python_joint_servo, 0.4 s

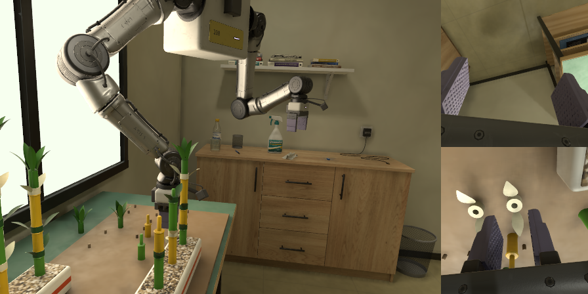R joints 0 56 -69 96 26 -45 31, 172 -356 74, 0 0 -100, 47 -88 0, 32. L joints -16 14 -3 133 14 -115 13, 273 264 309, 0 0 -100, 0 -100 0, 94. Torso joints 651. Base. Camera 758 -923 441, -58 79 -18, 80 60 4
right.servo_j([0.008, 0.982, -1.204, 1.680, 0.449, -0.783, 0.540])
right.gripper.move(0.032)
left.servo_j([-0.274, 0.249, -0.051, 2.315, 0.249, -2.010, 0.226])
left.gripper.move(0.094)
torso.move(0.651)
base.move(0.000, 0.000, 0.000)

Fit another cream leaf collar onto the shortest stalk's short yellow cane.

right.servo_j([0.014, 0.934, -1.213, 1.591, 0.452, -0.743, 0.508])
